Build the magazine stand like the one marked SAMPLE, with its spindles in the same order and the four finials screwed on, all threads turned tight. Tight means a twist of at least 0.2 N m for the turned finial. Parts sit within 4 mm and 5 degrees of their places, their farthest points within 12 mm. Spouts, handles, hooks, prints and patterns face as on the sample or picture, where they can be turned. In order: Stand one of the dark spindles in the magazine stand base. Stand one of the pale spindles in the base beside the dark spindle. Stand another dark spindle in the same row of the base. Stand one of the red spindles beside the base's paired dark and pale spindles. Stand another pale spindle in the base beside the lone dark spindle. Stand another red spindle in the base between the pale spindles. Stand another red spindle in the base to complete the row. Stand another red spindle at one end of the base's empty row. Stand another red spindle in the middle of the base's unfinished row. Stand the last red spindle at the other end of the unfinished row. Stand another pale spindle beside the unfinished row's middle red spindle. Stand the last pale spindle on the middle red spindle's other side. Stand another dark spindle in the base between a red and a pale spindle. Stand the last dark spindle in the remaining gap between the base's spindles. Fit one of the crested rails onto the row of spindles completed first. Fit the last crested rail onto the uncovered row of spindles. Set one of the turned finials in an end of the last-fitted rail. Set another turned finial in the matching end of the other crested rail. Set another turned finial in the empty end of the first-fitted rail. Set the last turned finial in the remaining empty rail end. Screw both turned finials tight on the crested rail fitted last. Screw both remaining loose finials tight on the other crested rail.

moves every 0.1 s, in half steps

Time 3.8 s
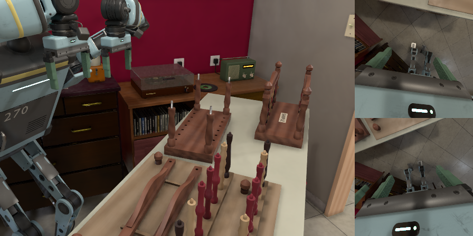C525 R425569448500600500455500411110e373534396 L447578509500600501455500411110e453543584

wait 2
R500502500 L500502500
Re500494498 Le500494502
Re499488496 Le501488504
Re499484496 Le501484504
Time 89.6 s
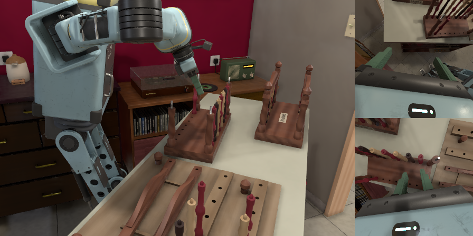C525 R520590495542591503504501400032e480523421 L492577632552577462442500419110e394548683

R498496384498520500500e420514423
R496496384500520500500e413522428
R496500384500520502500
R498492382498520500500
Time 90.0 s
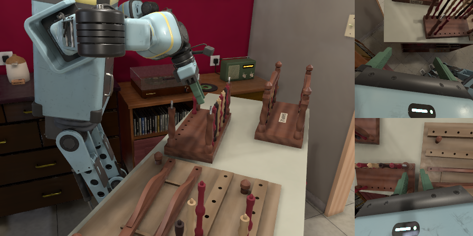C525 R519589467542591496488501401032e461527405 L492577632552577463442500419110e394548683

R496494382498520500500
R496490384500520500500
R496490384500520500500
R496492384498520500500
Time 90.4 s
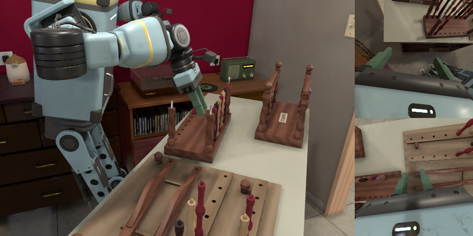C525 R518587445541591491476501403032e442536396 L492577632552577463442500419110e394548683

R496494384498518500500
R496494384500518500500
R494496385500520500500
R495496387500520500500e457526499
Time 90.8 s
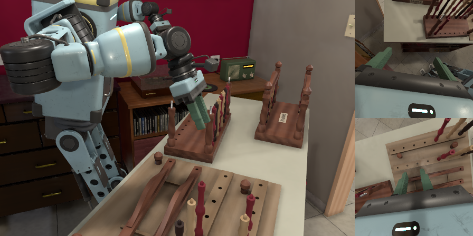C525 R517586420539591485462501407032e428542393 L492577632552577463442500419110e394548683

R497502386500520500500e465524499
R497508386500520500500e472522502
R497518388498518498500
R497532396498514500500
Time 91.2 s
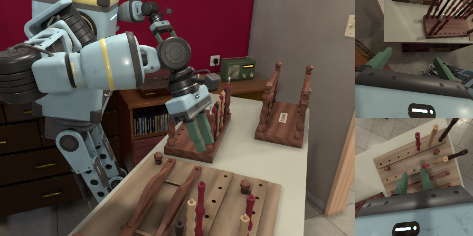C525 R517589393536591479449501414032e422546393 L492577632552577463442500419110e394548683

R495546419498508500500
R497550446
R498544472500502500500
R500530492
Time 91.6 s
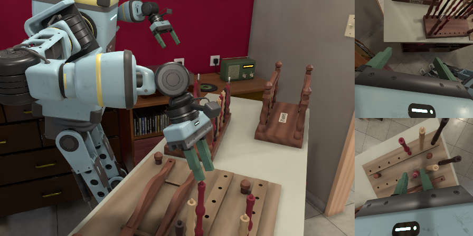C525 R516598383535591478446501416032e420547393 L492577632552577463442500419110e394548683

R500516500
hold
hold
hold
R500508502
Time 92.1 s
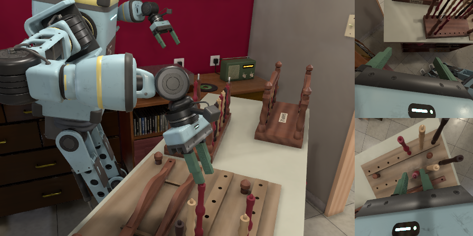C525 R516600383536591478446501416032e420547393 L492577632552577463442500419110e394548683

R500522502
R500538500
R500548500e503504504
R500544500
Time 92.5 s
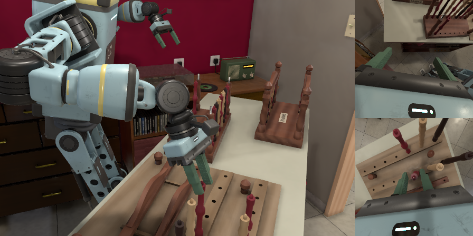C525 R516607384535591478446501416032e421547393 L492577632552577463442500419110e394548683

R500528500498500498500
R500512500
R500504500500500500500
hold
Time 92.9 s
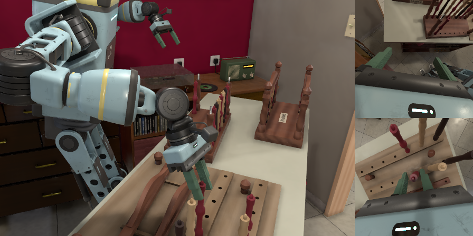C525 R516611383536591478446501416032e421547393 L492577632552577463442500419110e394549683

R500500500500500500468
hold
hold
hold
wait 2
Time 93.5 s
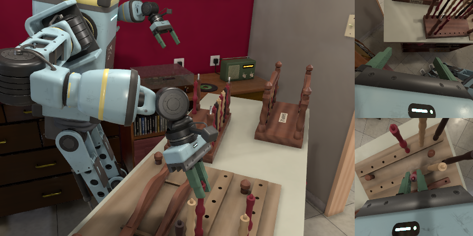C525 R516611383536591478446501416016e421547393 L492577632552577463442500419110e394549683

R500490500
R500476502
R501458506
R501446514
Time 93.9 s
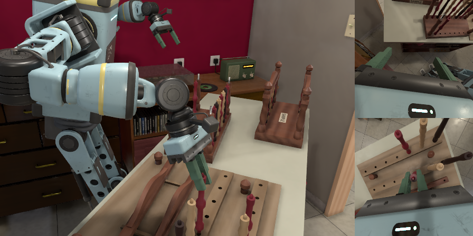C525 R516605384536591477446501416016e421547393 L492577632552577463442500419110e394549683

R498440541
R499444572500502500500
R497456593500504500500
R497470605
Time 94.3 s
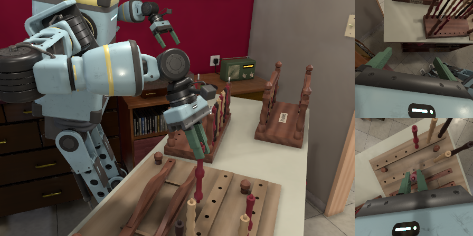C525 R515594400536590477445500417016e421546393 L492577632552577463442500419110e394549683

R496482609500504502500
R497488611
R499492611500504500500
R497496611502504500500
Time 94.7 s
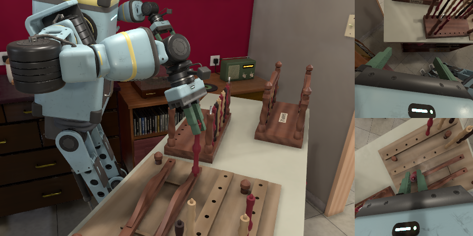C525 R515591424535590475442500418016e431541393 L492577632552577463442500419110e394549683

R497498613502504500500e574462513
R497498613500504500500e584456521
R497494611500504500500
R495500613500504502500
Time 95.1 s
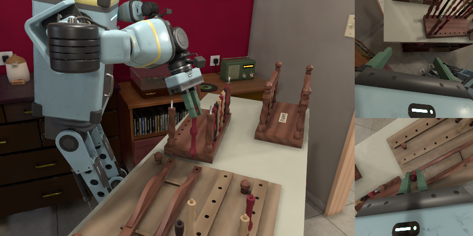C525 R514591448534591474440500420016e449533398 L492577632551577463442500419110e394548683

R497494613500504500500
R495494613500504500500
R495494613502504500500e598460576
R497492613502504500500e592462587
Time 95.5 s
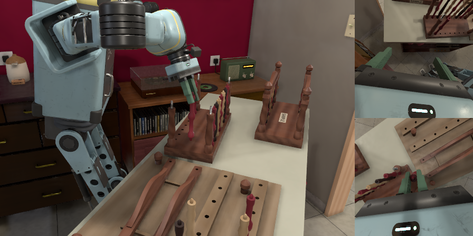C525 R513590469533590473438500422016e471525412 L492577632552577463442500419110e394548683

R497490611e585468594
R495492611500504502500e578476600
R495496611500504502500e572480608
R495494613502504500500
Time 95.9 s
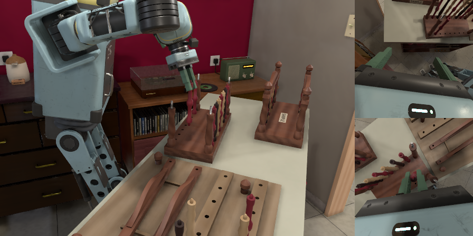C525 R512588495532591472435499424016e488518434 L492577632552577463442500419110e394548683

R493504614
R495508611500502500500
R496520607500504500500
R495532601
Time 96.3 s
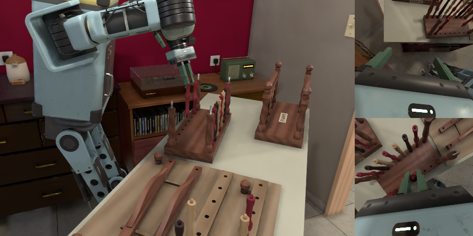C525 R511591519530591471433499426016e498519458 L492577632552577463442500419110e394548683

R498544578
R499550551502500498500
R501544522
R501530506
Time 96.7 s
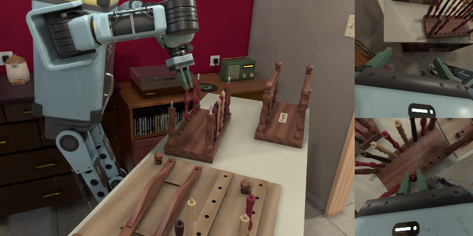C525 R511600528531591471433500426016e502526472 L492577632552577463442500419110e394548683

R500514500
hold
hold
R500506498
R499514496
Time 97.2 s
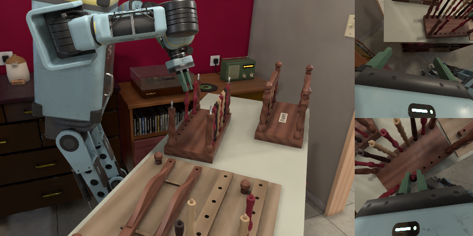C525 R510601528531591472433500426016e502527472 L492577632552577463442500419110e394548683

R499516496
R500514500
R500514500e501502506
R500518500
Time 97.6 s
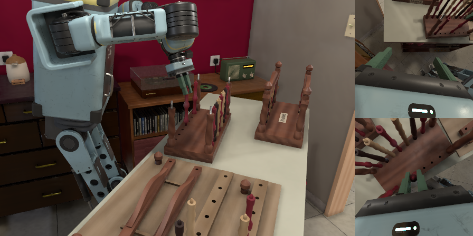C525 R510605528531591471433500426016e502529472 L492577632552577463442500419110e394548683

R500522500
R500526500
R502530498
R504530497
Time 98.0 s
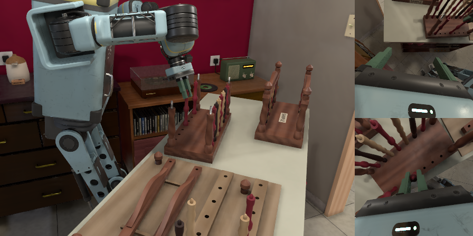C525 R510609528532591471433500426016e503531473 L492577632552577463442500419110e394548683

hold
R501524496
hold
hold
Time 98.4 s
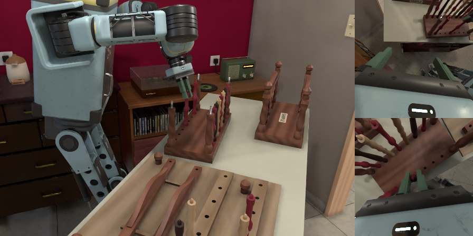C525 R511609528532590472433501426016e503531473 L492577632551577463442500419110e394548683

R502514498
R500506500499500504516
R500504500
hold
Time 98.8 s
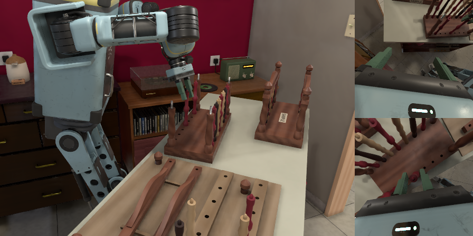C525 R511610528531591471433499426032e503532473 L492577632551577463442500419110e394548683

R500496500
hold
hold
hold
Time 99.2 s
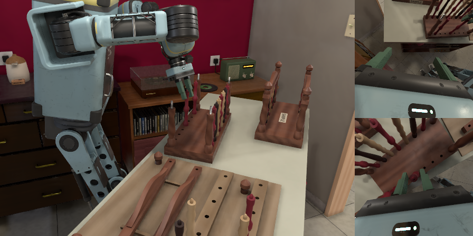C525 R510609528531591471433499426032e503531473 L492577632552577463442500419110e394548683

R500490500
R500478498
R500460490
R503448477
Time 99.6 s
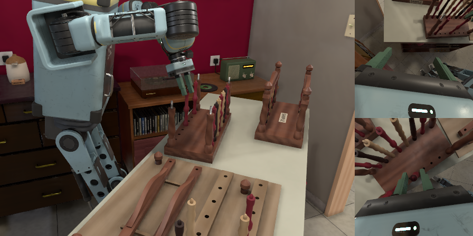C525 R511604527531591471433499426032e502528472 L492577632552577463442500419110e394548683

R510444449500502500500
R516450419500504500500
R520462400500504500500
R521474394500506500500
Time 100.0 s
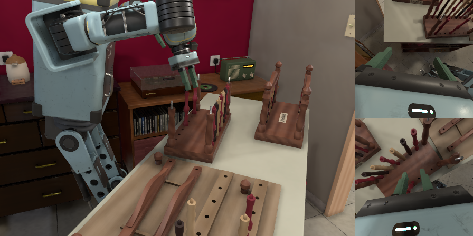C525 R514594512531591471431500427032e498522455 L492577632552577462442500419110e394548683

R522484391500506500500e460488398
R522488391500506500500e453492402
R522494389498506500500e449504404
R522496389498506500500e444508410
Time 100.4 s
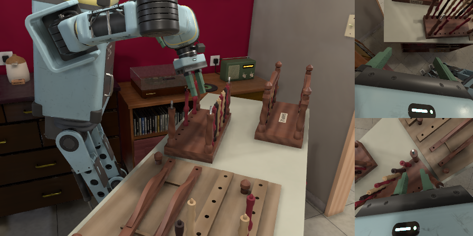C525 R518591489529591470428500430032e488520433 L492577632552577462442500419110e394548683

R522498389500506500500e439510415
R522496391500506500500
R520498392500506500500
R520496390500506500500
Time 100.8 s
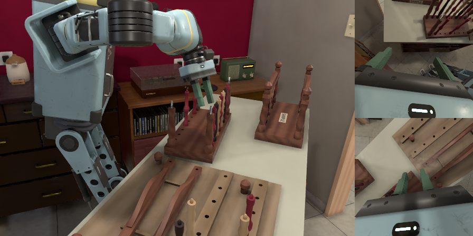C525 R523590463528591469425500434032e475524415 L492577632552577462442500419110e394548683

R522496389498506500500
R522496391498506500500
R522494391500506500500e440514459
R520492390500506500500e444510467
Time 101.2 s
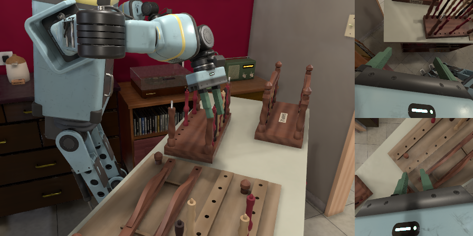C525 R528589439526591468422500437032e461528405 L492577632552577463442500419110e394548683

R520490390500506500500
R520490392500506500500
R520492392498506500500
R520492392498506498500
